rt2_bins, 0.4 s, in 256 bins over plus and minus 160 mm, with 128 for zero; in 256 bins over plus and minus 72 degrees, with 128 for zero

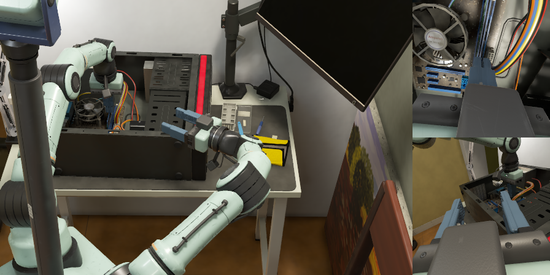R 427 176 282, -26 97 0, 97 26 0, 60. L 467 520 104, 4 4 -100, 68 -74 0, 2. Camera -447 -811 1411, 53 52 -67, 71 -71 1

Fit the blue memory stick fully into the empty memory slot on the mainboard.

0 128 128 128 128 128 128 92 136 134 118 129 126 128 254
